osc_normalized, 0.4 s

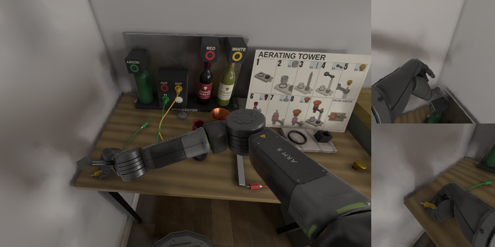R 384 251 833, -16 55 -82, 96 27 0, 3, tips 17 33 124, 16 59 125, 7 44 71, -10 40 63, -21 40 57. L 592 85 1327, 87 -7 -50, -26 -90 -34, 17, tips 15 -24 124, 15 -70 125, 7 -44 74, -10 -40 66, -22 -40 59. Base. Head -7 44. Camera 106 -9 1352, 67 -8 -74, -12 -99 1

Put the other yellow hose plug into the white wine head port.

[0.005, -0.020, 0.155, 0.000, 0.000, 0.000, 0.99, -0.002, -0.023, 0.013, -0.009, 0.028, 0.014, 0.002, 0.001, -0.024, 0.000, 0.000, -0.017, -0.003, -0.001, -0.010, 0.001, 0.002, 0.000, 0.000, 0.000, 0.000, 0.64, 0.000, 0.000, 0.000, 0.000, 0.000, 0.000, 0.000, 0.000, 0.000, 0.000, 0.000, 0.000, 0.000, 0.000, 0.000, 0.000, 0.000, 0.000, 0.000, 0.000]
